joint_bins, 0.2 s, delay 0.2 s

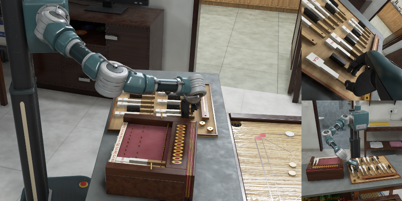R joints 65 51 -77 67 115 -67 -80, 573 -254 66, 0 -1 -100, 11 99 -1, 18, tips 14 30 124, 23 63 125, 6 64 125, -10 41 66, -21 39 60. Torso joints 729. Base. Camera 230 -1686 960, 12 86 -49, 99 -12 2

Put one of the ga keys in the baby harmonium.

128 128 128 127 128 128 127 49 128 128 128 128 128 128 128 128 128 128 128 128 128 128 128 128 128 128 128
